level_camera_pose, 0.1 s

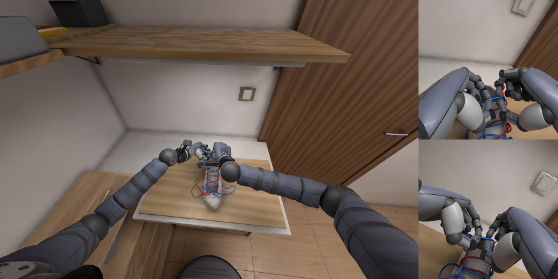R 22 537 443, -23 87 43, 8 -43 90, 0, tips 17 35 106, 19 55 108, 7 43 74, -10 40 66, -22 39 59. L 7 544 441, 81 59 -4, -3 -2 -100, 0, tips 17 -37 106, 19 -52 108, 6 -44 67, -10 -41 59, -21 -41 53. Base. Camera 1560, 0 70 71, 100 0 0
R505634361477587543508457590000t500500500i500500500m500500500r500500500l500500500 L502636360581559496497498400000t500500500i500500500m500500500r500500500l500500500 B500500500

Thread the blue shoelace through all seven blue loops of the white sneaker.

Rt500500499i500500499r500500499 Lt500497499i501503498
